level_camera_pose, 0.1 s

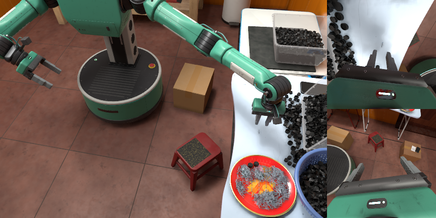R -479 687 744, 73 67 -13, 7 -26 -96, 110. L 355 863 621, 1 100 4, -98 0 21, 28. Camera 920, -4 77 63, 100 6 0
R380672436573567487507474404110 L589716405501600504402500521028

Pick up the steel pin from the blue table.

L589720404501600505403500522015
